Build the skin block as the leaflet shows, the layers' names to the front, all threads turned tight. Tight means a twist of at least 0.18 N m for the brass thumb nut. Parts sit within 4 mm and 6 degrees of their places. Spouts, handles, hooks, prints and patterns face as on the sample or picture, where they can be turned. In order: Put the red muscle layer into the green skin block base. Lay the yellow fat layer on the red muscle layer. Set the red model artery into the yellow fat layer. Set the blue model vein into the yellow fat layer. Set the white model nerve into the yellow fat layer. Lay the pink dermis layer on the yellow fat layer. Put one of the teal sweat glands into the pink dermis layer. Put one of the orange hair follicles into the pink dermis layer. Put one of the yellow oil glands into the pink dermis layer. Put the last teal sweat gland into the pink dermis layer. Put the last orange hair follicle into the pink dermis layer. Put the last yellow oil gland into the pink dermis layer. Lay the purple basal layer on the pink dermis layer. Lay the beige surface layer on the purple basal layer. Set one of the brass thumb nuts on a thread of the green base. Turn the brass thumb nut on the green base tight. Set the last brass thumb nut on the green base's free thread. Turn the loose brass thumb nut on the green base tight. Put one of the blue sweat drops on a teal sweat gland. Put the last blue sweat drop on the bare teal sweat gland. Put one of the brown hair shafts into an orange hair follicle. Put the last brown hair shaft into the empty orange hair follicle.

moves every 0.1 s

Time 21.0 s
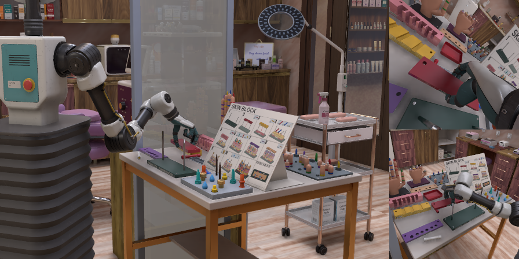C511 R489627815502600501594498535051t515515624i523581625m506581625r490542556l478542550e429605738

hold
hold
hold
R498498500
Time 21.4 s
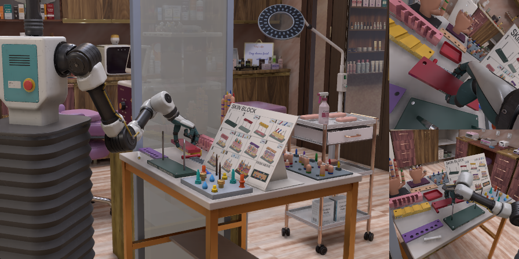C511 R490626815502600501594498535051t515515624i523581625m506581625r490542556l478542550e429605738

hold
hold
hold
R499488499
R498476499
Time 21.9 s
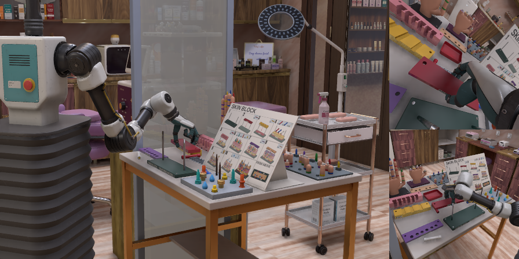C511 R489626815502600501594498535051t515515624i523581625m506581625r490542556l478542550e429605739

R497463497
R494457492500498500500
R489456482500496500500
R482462472500494500500
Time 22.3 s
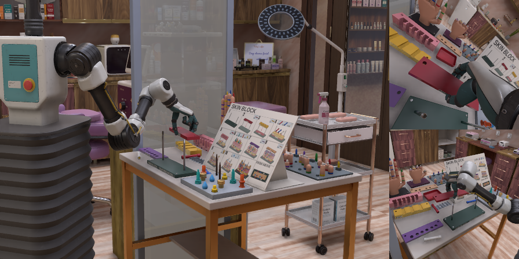C511 R487610812502600501593498537051t515515624i523581625m506581625r490542556l478542550e433603739

R477474463499493500500
R475483459499492500500
R477491462499493500500
R480497469500494501500
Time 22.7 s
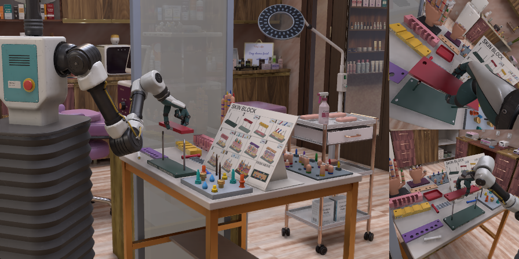C511 R479603797503600501589497546051t515515624i523580625m506581625r490542556l478542550e436605725

R486506481500496501500
R492512490
R496509497
hold
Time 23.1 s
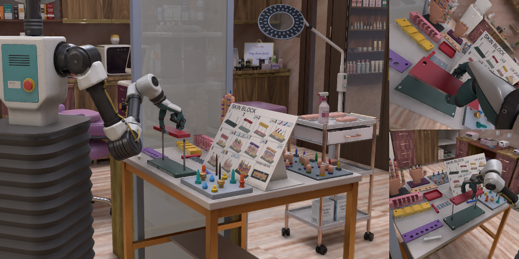C511 R475606791502600501587498549051t515515624i523580625m506581625r490542556l478542550e436605716

R499499500
R499499500
hold
hold
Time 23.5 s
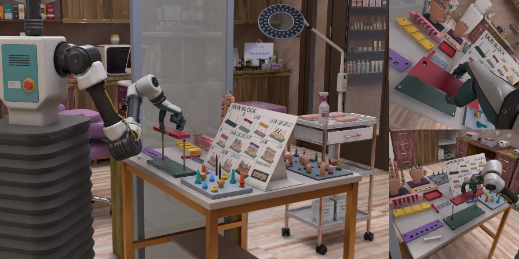C511 R475607791502600501587498549051t515515624i523580625m506581625r490542556l478542550e436605716

R499498501
R499498502
hold
R498499501
hold
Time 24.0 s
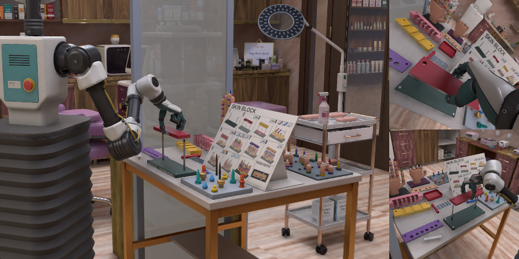C511 R475607791501600501587498549051t515515624i523580625m506581625r490542556l478542550e435606716

hold
hold
R499500499500501500500
R499503498500502500500
R498505498
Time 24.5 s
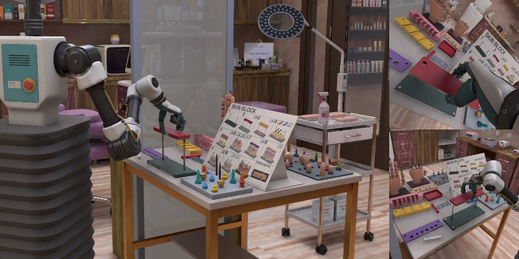C511 R475608791501600501588498548051t515515624i523580625m506581625r490542556l478542550e435606716

R498506500
hold
hold
hold
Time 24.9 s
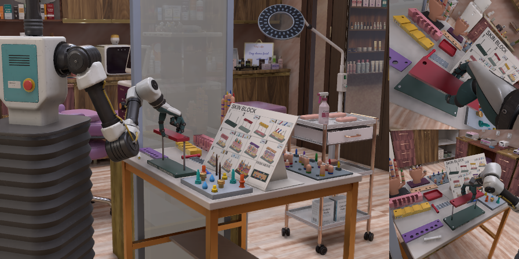C511 R475610791501600501588498548051t515515624i523580625m506581625r490542556l478542550e434606715

R499508500
R499518500
R498528500
R498532500
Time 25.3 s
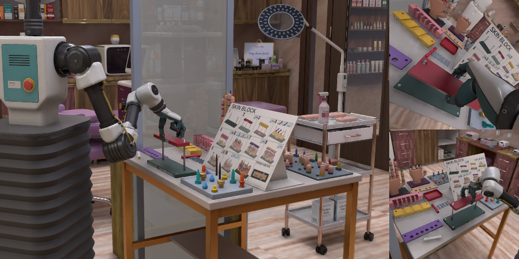C511 R475616791501600501588498548051t515515624i523580625m506581625r490542556l478542550e431607712

R499536500
R499537500
R499536500
R499533500
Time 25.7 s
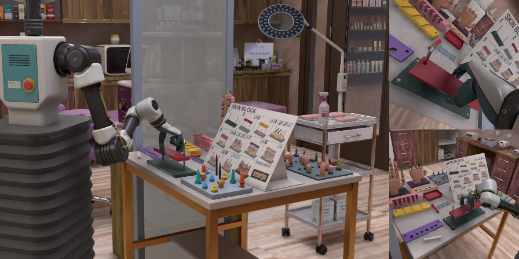C511 R475630791501600501588499548051t515515624i523580625m506581625r490542556l478542550e424609708

R499526500
R499518500t501516498i500492500m499492499
R499510501t500506500i500497500m500497500
R499504501t500499500i500501500m500501500
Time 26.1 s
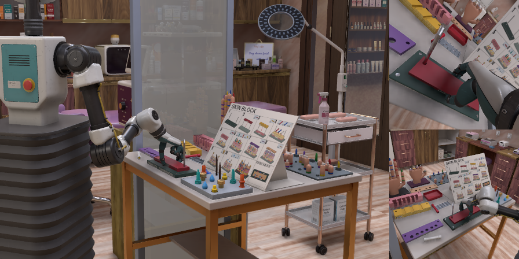C511 R475640791501600501588498548051t515514624i524581626m506581625r490542556l478542550e421610706

Rt500497500i500503500m500503500
R499499500t500496500i500505500m500505500
Rt500492500i500507500m500507500r500500503l500498504
Ri500504500m500504500r500499504l500499503
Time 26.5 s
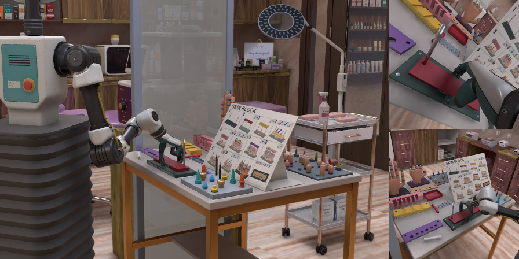C511 R475641791501600501588498548061t515510624i524586626m506586625r490542557l478541551e421610706

Rt500494500i500501500m500501500r500498507l501498505
R499493500t500499500r500500504l501499502
R499483500t500501500r500500504l500500502
R501476503t501500500i500501500m500501500r500500502l500500502
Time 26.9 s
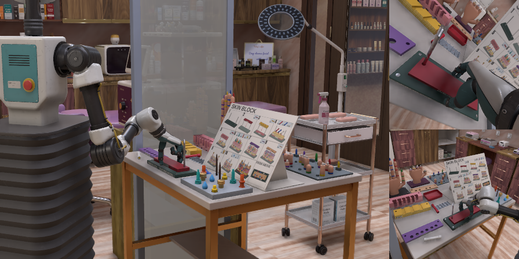C511 R475638791501600501588498548067t515505624i524587626m506588625r490541563l478540556e422610706

R503477509500501500500r500500502
R508484519500503500500t500499500r500500502
R514494531499505500500l501500502
R519501541499507500500r500499501
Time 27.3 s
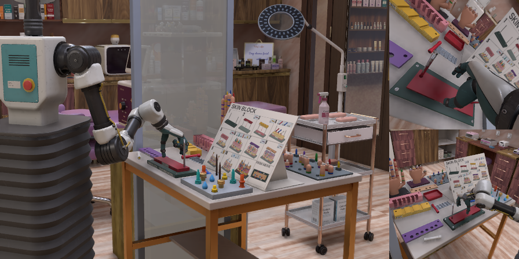C511 R478632797501600501590498545069t515505624i524588626m506588625r490541565l478540558e425609716

R521503546500508500500r500499501
R519503543500507500500
R515501533500506500500l500499501
R509500521
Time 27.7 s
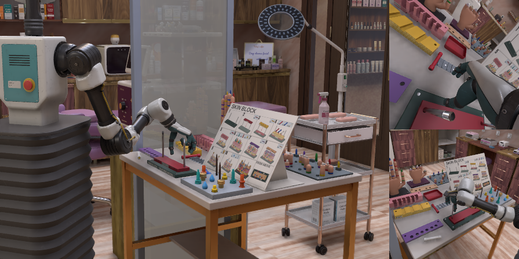C511 R486634814500600500593500536069t515505624i524588626m506588625r490540566l479539559e426606736

hold
R500498501
hold
hold
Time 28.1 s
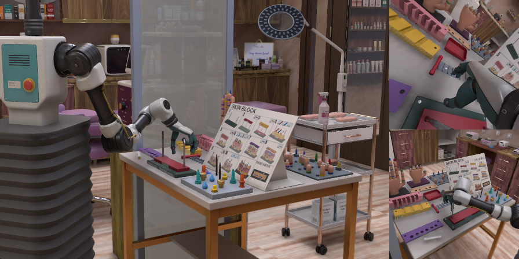C511 R488634816501600500594499535069t515505624i524588626m506588625r490540566l478539560e426606739

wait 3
R499499499
hold
hold
R499498499
hold
B501500501
B507498508
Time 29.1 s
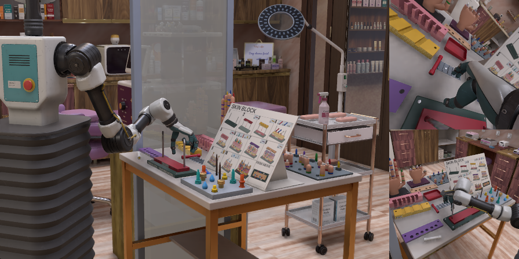C511 R488634816501600500594499535069t515505624i524588626m506588625r490540566l478539560e426606739

B517494521
B528491534
B533489540
B531490537
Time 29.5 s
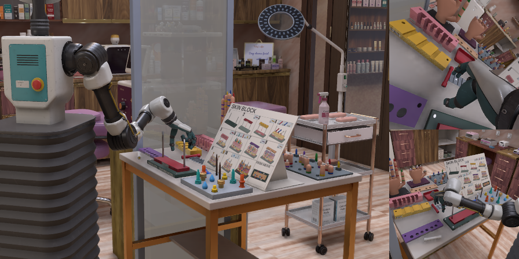C511 R486634834501600501591499542069t515505624i524588626m506588625r490540566l478539560e431605753

B522492526
hold
hold
hold
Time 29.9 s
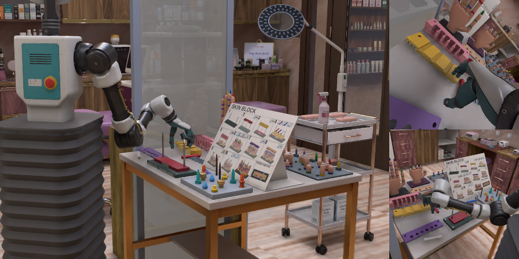C511 R484634846501600500588499547069t515505624i524588626m506588625r490540566l478539560e433606760

hold
hold
hold
hold
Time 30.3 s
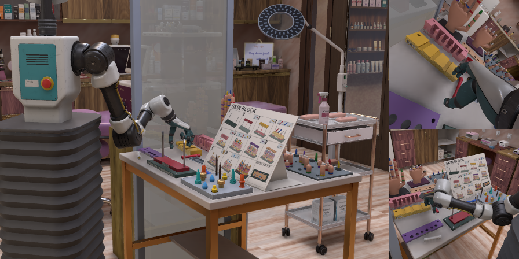C511 R484634845501600500589499547069t515505624i524588626m506588625r490540566l478539560e433606760

hold
hold
hold
hold
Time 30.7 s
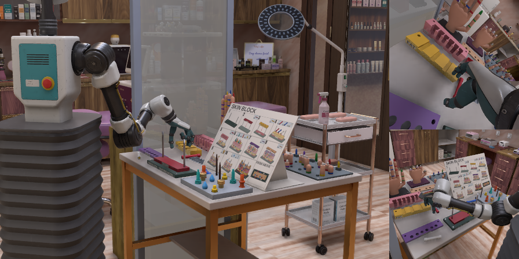C511 R484634845501600500589499546069t515505624i524588626m506588625r490540566l478539560e433606761

R502499509500501500500
R506499520500503500500
R509499533500505500500
R511499541500507500500
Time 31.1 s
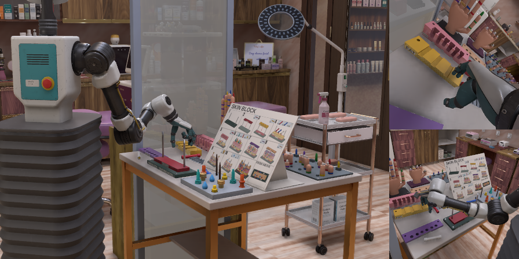C511 R487634852501600500590499543069t515505624i524588626m506588625r490540566l478539560e433602768

R513499545500507500500
R513499543500507500500
R510499534500506500500
R507498525
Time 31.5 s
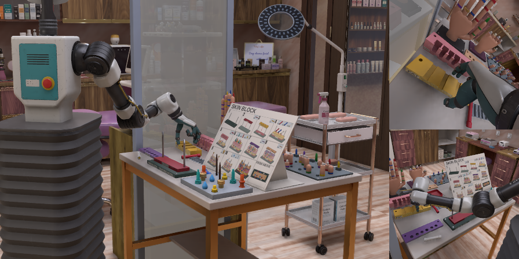C511 R491635867500600499594500535069t515505624i524588626m506588625r490540566l478539560e434590787

R503498512501502499500
hold
hold
R499497499500500500500
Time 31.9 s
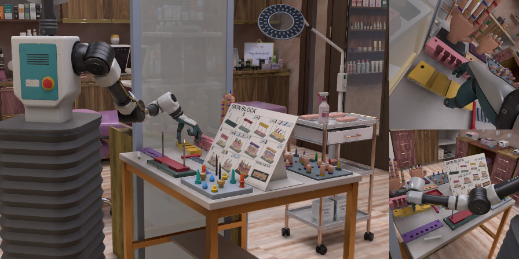C511 R493635872500600500594500533069t515505624i524588626m506588625r490540566l478539560e434587791

hold
hold
R499509500
R500519500
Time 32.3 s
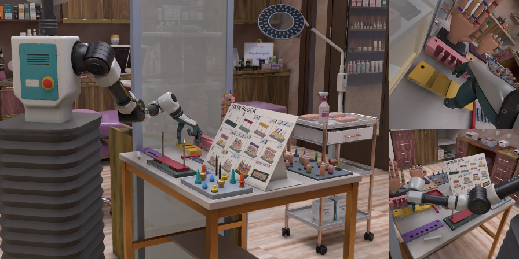C511 R493636872500600500594500533069t515505624i524588626m506588625r490540566l478539560e434586791

R499522500
R499515500
R498508500
R499502499
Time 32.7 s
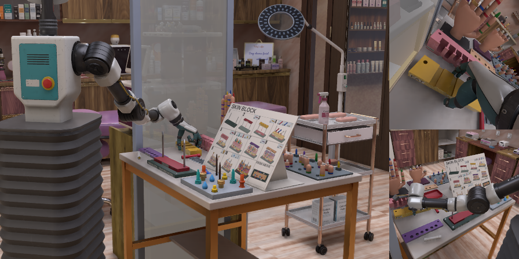C511 R493644873500600500594500533069t515505624i524588626m506588625r490540566l478539560e434585792

R499498499
Rt500506500i500495500m500494500
Rt500512500i500489500m500488500
Rt500512500i500489500m500488500
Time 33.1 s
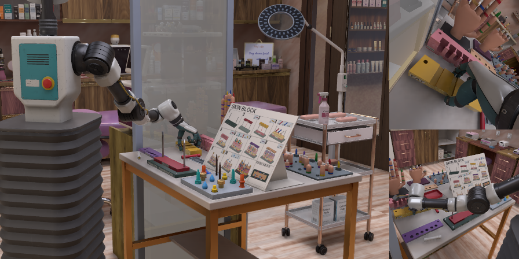C511 R493644873500600500594500533054t515512625i524581626m506580625r490540566l478539560e434585792

Rt500503500i500499500m500499500
Rt501514498i499496499m500495498r500500498l501501498
Rt502529494i499488498m500488496r500500497l501500497
Rt503537490i499482497m500482495r500500497l501500497
Rr500500497l501500497
Rt503538489i498478496m499479494r500500497
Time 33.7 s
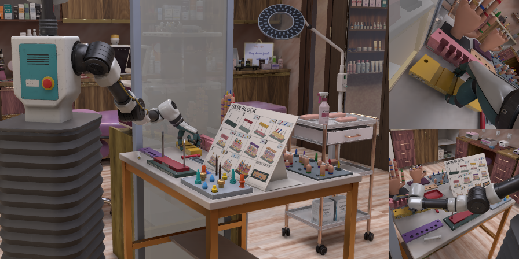C511 R493644873500600500594500533050t516515624i524580625m506580625r490540563l479539556e434585792

Rr500500497l500500498
Rt502536490i498479497r500500497l500500498
Rt502534491i499481497m500481495l500500498
Rt502532492i499483497m500483496r500501497l500501498
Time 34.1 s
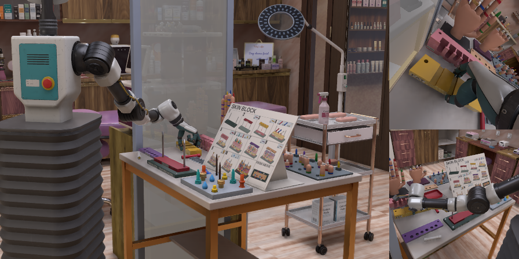C511 R493644873500600500594500533050t515514624i524579626m506579625r490540560l479539554e434585792

Rt501529493i499485497m500485496l500501498
Rt501527495i499486498m500486497
R499496499t501524495i499487498m500487497r500501499l500501499
R499486499i499488498
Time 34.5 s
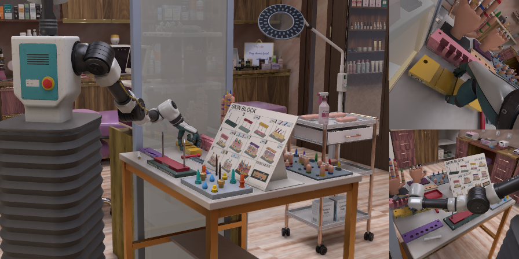C511 R493644873500600500594500533050t515514625i524579625m507579625r490541557l478540552e434585792

R499476498t501524495r500501499l500501499
R497473491500499500500t501526495i499487498m499486497r500501499
R493478480500497500500t502529494i498485498m499485497
R490486467500496500500t502531493m499484496r499501499
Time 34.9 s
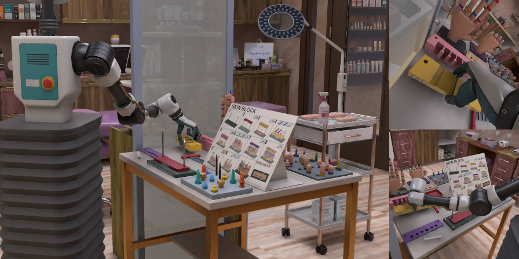C511 R492636869500600500594500534050t515514624i524579625m506579625r490542556l478541551e434590787

R487490457500494500500r499501499
R485493450500494500500t502530493
R484493448500493500500
R486494454500494500500
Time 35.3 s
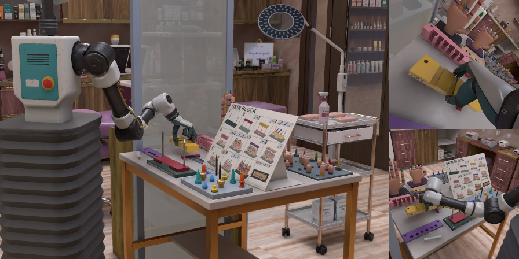C511 R487633851500600500591500542050t515514624i523579625m506579625r490543556l478541551e434603768

R489495464500495500500
R493497479500497501500
hold
R498497498
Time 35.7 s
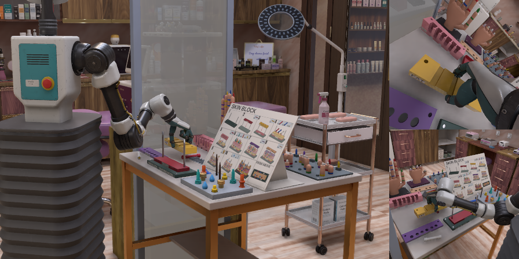C511 R484633841500600501589500546050t515514624i523579625m506579625r490543556l478541551e434606757

R499497500499500500500
hold
R499498500
R499497499
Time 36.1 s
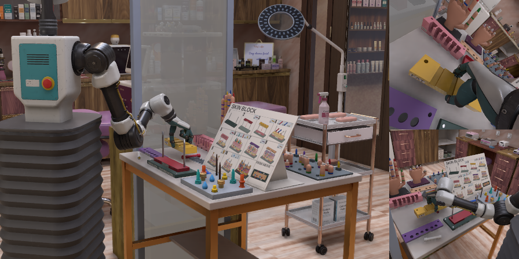C511 R484633841500600500589501546050t515514624i523579625m506579625r490543556l478541551e434606757

R499491499t502529494m500485496e501493499
R499481500e501484499
R499473500e501476499
R499471499e501474499
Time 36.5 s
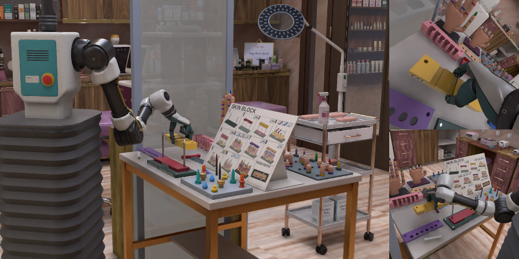C511 R484628841500600500589500546050t515514624i523579625m506579625r490543556l478541551e434601757

R498474499e501475498
R499479499e500476498
R499489499e500484497
Rt502528494i500486498
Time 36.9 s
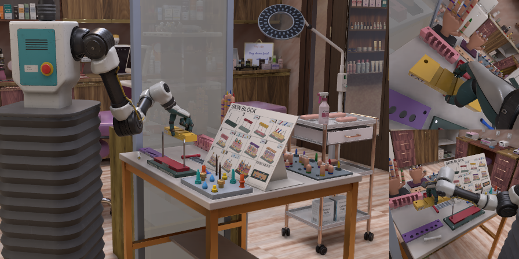C511 R484619841500600500589500546050t515514624i523579625m506579625r490543556l478541551e434592757

hold
R499498500
hold
hold
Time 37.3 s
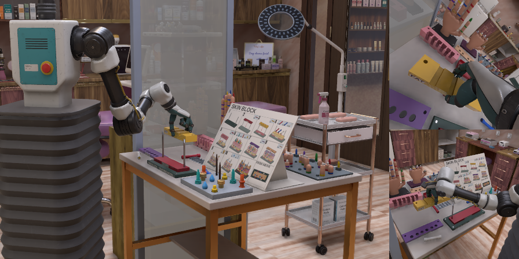C511 R484620841500600499589501546050t515514624i524579625m506579625r490543556l478541551e434592757

B499501497
B496505486
B491510469
B488514457
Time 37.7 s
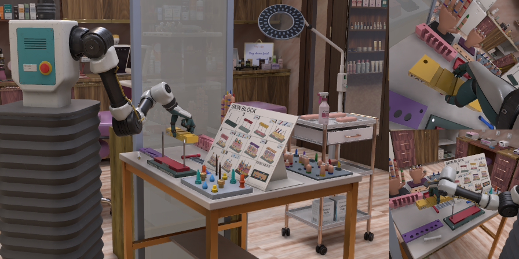C511 R486620835499600499591501543050t515514624i524579625m506579625r490543556l478541551e432592753

B488514457
B491511470
hold
R502500503500500500500
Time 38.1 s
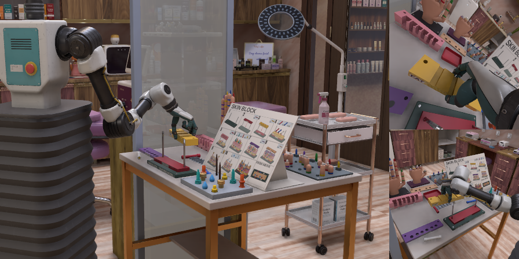C511 R487618820500600500594500534050t515514624i524579625m506579625r490543556l478541551e428592744

hold
hold
hold
hold
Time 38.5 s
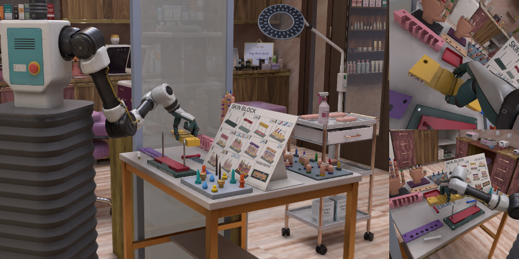C511 R489620822500600500594501535050t515514624i524579625m506579625r490543556l478541551e429592744

hold
hold
hold
hold
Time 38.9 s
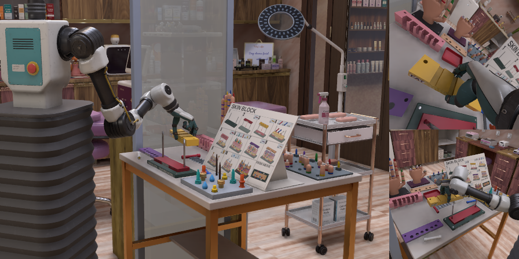C511 R488619821500600500594500535050t515514624i524579625m506579625r490543556l478541551e428592744

R498488499t503527494i498487498m499486496
R497476496
R493467488500498500500
R490466478500497500500
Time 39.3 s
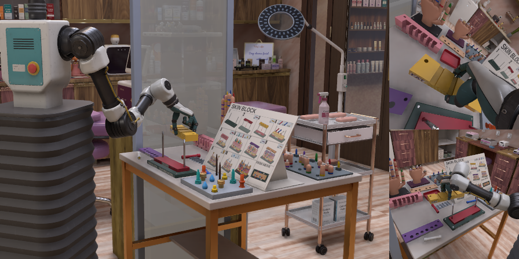C511 R488613820500600500594500535050t516514624i523579625m506579625r490543556l478541551e430592744

R485472467500495500500t501529494i499486498m500486496
R482479460500494500500
R480485455500494500500
R480487456500494500500
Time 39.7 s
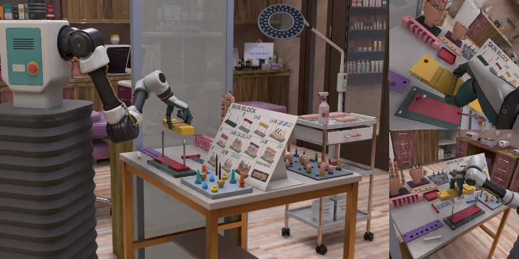C511 R481604805500600500591500542050t516514624i524579625m506579625r490543556l478541551e433593728

R482491461499494500500
R485495469499495500500
R490504481
R494510491
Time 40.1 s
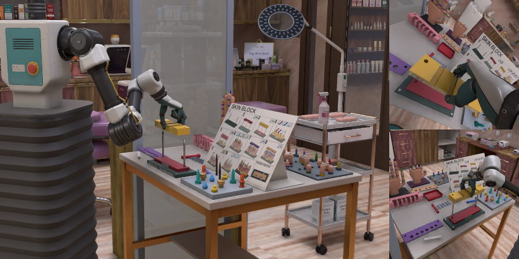C511 R476603792501600500588499548050t516514624i524579625m506579625r490543556l478541551e437590710

R497509497
hold
hold
hold
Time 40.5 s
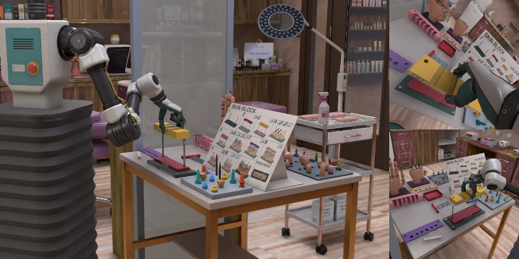C511 R475606791500600500588500548050t516514624i524579625m506579625r490543556l478541551e436590708

hold
hold
R499498502
Rt500529494
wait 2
